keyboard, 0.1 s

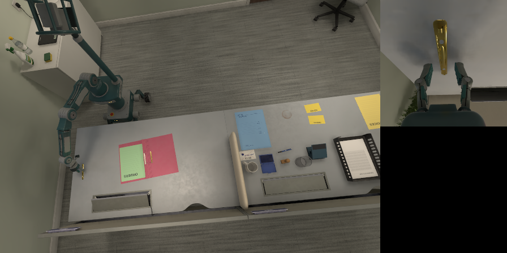R -1087 1528 89, 8 92 -39, 98 -1 18, 36. Base. Camera 2302, -8 95 29, 100 9 0

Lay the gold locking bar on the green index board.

> f4
